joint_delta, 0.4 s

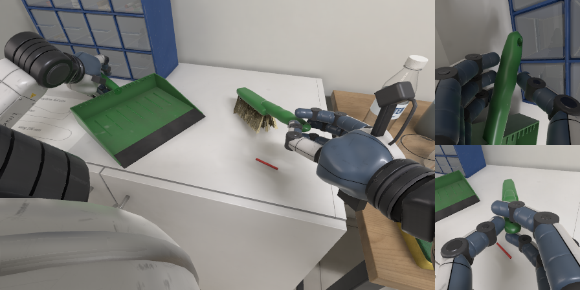R joints 147 11 70 116 -5 24 26, 565 239 908, 23 94 -25, 97 -25 -5, 16, tips 0 -12 145, 23 -8 141, 0 22 146, -23 3 147. L joints -20 30 -94 134 41 74 16, 320 727 840, 39 73 -56, 60 26 76, 21, tips 0 20 144, 23 -18 146, 0 -19 146, -23 -12 146. Torso joints 10. Camera 308 71 1129, 36 63 -69, 86 -50 0

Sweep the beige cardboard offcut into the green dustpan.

R517510488505543504520485t500519491i500501500m500472487r500500501 L501498500502499499501485t500494498i500503500m500504499r500503499
